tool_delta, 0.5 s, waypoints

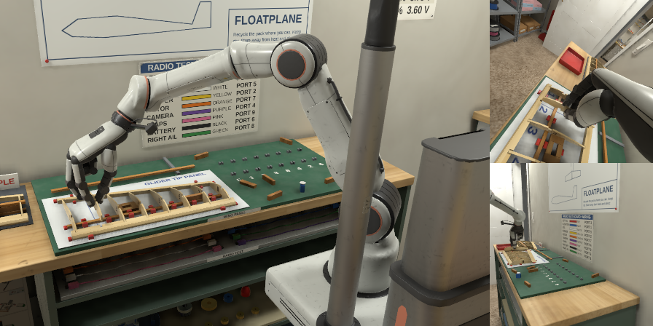R -357 593 1120, -5 100 -5, -90 -6 -44, 0, tips 21 54 176, 34 75 178, 8 76 178, -14 59 84, -31 57 76. Camera 669, 2 40 92, 100 -4 0

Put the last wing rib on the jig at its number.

R501501509498499500500t500505498i499497499m500498499r500499501l501500501
